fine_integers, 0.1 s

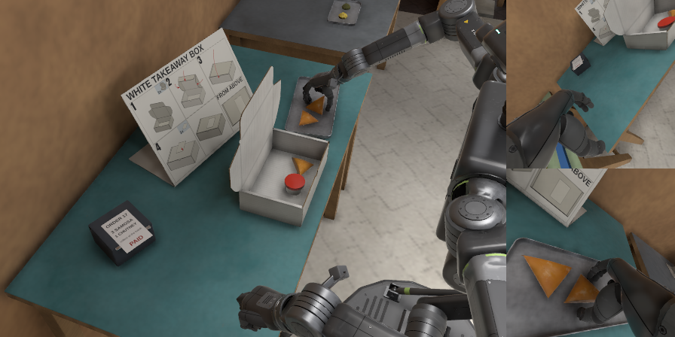R 532 -387 18, 0 0 -100, 98 -18 0, 61, tips 15 9 125, 23 85 125, 6 85 125, -10 40 66, -21 39 60. L 319 463 163, 0 0 -100, -97 26 0, 67, tips 15 -6 124, 24 -88 126, 7 -88 126, -10 -40 66, -21 -39 60. Base. Camera 139 873 1065, 31 -62 -72, -89 -45 -1
53218,-38699,1838,-24160,-20039,8,6092,1469,878,12454,2348,8485,12528,625,8455,12483,-961,3988,6573,-2147,3921,5956,31886,46294,16270,-19093,24944,11,6726,1528,-589,12434,2415,-8815,12581,669,-8814,12558,-966,-4026,6582,-2101,-3932,5985,0,0,0

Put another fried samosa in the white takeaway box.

53209,-38661,1837,-24159,-20039,0,5468,1469,1278,12454,2348,8085,12528,625,8057,12484,-964,4021,6506,-2149,3946,5959,31882,46302,16260,-19093,24947,10,6749,1534,-527,12433,2410,-8800,12577,665,-8745,12557,-971,-4035,6541,-2166,-3932,5925,0,0,0
